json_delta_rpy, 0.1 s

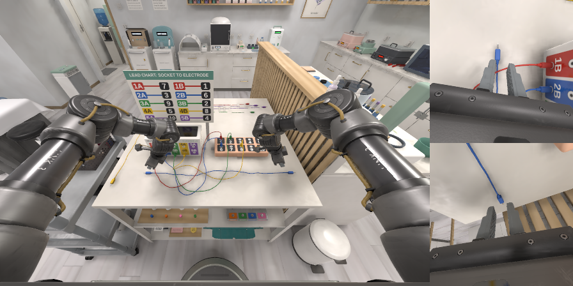R 588 -349 89, 1 -53 -85, 99 -11 8, 21. L 578 333 82, 9 54 -84, 99 -16 1, 21. Base. Head 0 45. Camera 132 0 692, 71 0 -71, 0 -100 0

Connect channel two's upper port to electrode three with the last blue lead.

{"right": {"position": {"x": -2.0, "y": -5.2, "z": -6.6}, "rotation": {"roll": -2.6, "pitch": 1.5, "yaw": 1.4}}, "left": {"position": {"x": -0.7, "y": 1.1, "z": -3.6}, "rotation": {"roll": 0.0, "pitch": 0.0, "yaw": 2.4}}}
